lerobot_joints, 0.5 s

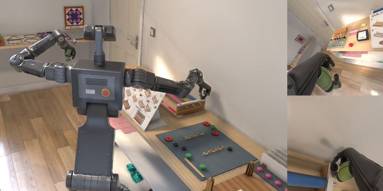R joints 42 63 -29 57 32 -73 60, 475 -700 926, -1 0 -100, 28 -96 0, 10, tips 8 28 125, 21 62 125, 7 45 69, -10 42 62, -21 40 56. L joints 83 73 -49 126 86 -89 36, 400 267 1168, 0 -1 -100, -96 27 0, 16, tips 17 -26 107, 17 -69 108, 6 -44 74, -10 -40 66, -22 -39 60. Torso joints 460. Base. Camera -1476 -281 1857, 90 1 -44, 4 -100 6
{"right_j1.pos": 42.3, "right_j2.pos": 62.9, "right_j3.pos": -28.6, "right_j4.pos": 57.1, "right_j5.pos": 32.5, "right_j6.pos": -73.0, "right_j7.pos": 60.2, "right_grip.pos": 11, "right_thumb_x.pos": 8.0, "right_thumb_y.pos": 27.8, "right_thumb_z.pos": 124.6, "right_index_x.pos": 21.3, "right_index_y.pos": 61.8, "right_index_z.pos": 125.3, "right_middle_x.pos": 6.7, "right_middle_y.pos": 44.7, "right_middle_z.pos": 69.3, "right_ring_x.pos": -9.7, "right_ring_y.pos": 42.0, "right_ring_z.pos": 61.5, "right_little_x.pos": -21.2, "right_little_y.pos": 40.4, "right_little_z.pos": 56.1, "left_j1.pos": 83.0, "left_j2.pos": 72.6, "left_j3.pos": -49.1, "left_j4.pos": 126.1, "left_j5.pos": 86.4, "left_j6.pos": -89.0, "left_j7.pos": 36.5, "left_grip.pos": 16, "left_thumb_x.pos": 16.8, "left_thumb_y.pos": -25.8, "left_thumb_z.pos": 106.6, "left_index_x.pos": 16.9, "left_index_y.pos": -68.9, "left_index_z.pos": 108.1, "left_middle_x.pos": 6.4, "left_middle_y.pos": -43.8, "left_middle_z.pos": 73.8, "left_ring_x.pos": -9.9, "left_ring_y.pos": -40.3, "left_ring_z.pos": 66.0, "left_little_x.pos": -21.6, "left_little_y.pos": -39.1, "left_little_z.pos": 59.9, "t1.pos": 460.3, "forward.pos": 0.0, "left.pos": 0.0, "turn_left.pos": 0.0}

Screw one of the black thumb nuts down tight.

{"right_j1.pos": 42.3, "right_j2.pos": 63.0, "right_j3.pos": -28.6, "right_j4.pos": 57.2, "right_j5.pos": 32.5, "right_j6.pos": -73.0, "right_j7.pos": 60.3, "right_grip.pos": 17, "right_thumb_x.pos": 16.6, "right_thumb_y.pos": 23.9, "right_thumb_z.pos": 124.5, "right_index_x.pos": 14.8, "right_index_y.pos": 68.3, "right_index_z.pos": 125.3, "right_middle_x.pos": 6.6, "right_middle_y.pos": 44.7, "right_middle_z.pos": 69.4, "right_ring_x.pos": -9.8, "right_ring_y.pos": 42.0, "right_ring_z.pos": 61.6, "right_little_x.pos": -21.5, "right_little_y.pos": 40.4, "right_little_z.pos": 55.8, "left_j1.pos": 83.0, "left_j2.pos": 72.7, "left_j3.pos": -49.1, "left_j4.pos": 126.1, "left_j5.pos": 86.5, "left_j6.pos": -89.0, "left_j7.pos": 36.5, "left_grip.pos": 16, "left_thumb_x.pos": 16.7, "left_thumb_y.pos": -25.8, "left_thumb_z.pos": 106.6, "left_index_x.pos": 17.0, "left_index_y.pos": -68.6, "left_index_z.pos": 108.2, "left_middle_x.pos": 6.5, "left_middle_y.pos": -43.9, "left_middle_z.pos": 73.9, "left_ring_x.pos": -10.0, "left_ring_y.pos": -39.7, "left_ring_z.pos": 65.7, "left_little_x.pos": -20.6, "left_little_y.pos": -39.1, "left_little_z.pos": 59.4, "t1.pos": 460.3, "forward.pos": 0.0, "left.pos": 0.0, "turn_left.pos": 0.0}
